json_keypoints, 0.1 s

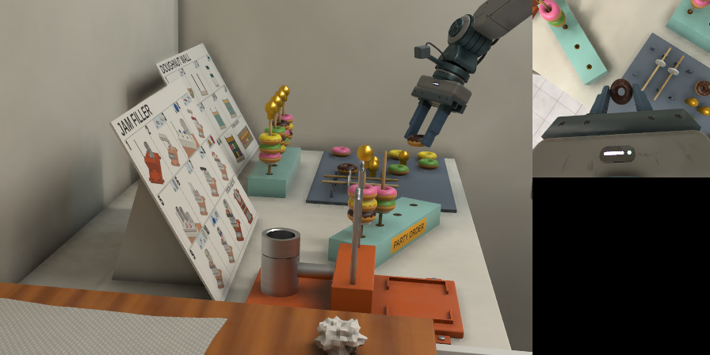R 471 6 143, 45 20 -87, 41 -91 1, 41. Base. Camera 923 1522 485, -9 -96 -27, -100 9 2
{"arm": {"points": [415.9, -18.3, 247.0, 458.0, 33.3, 142.7, 483.0, -22.1, 143.0]}, "base": [0.0, 0.0, 0.000]}

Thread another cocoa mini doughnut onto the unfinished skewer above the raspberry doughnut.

{"arm": {"points": [430.2, 34.0, 267.3, 476.7, 82.3, 163.4, 497.6, 26.8, 163.9]}, "base": [-0.2, 0.0, 0.000]}
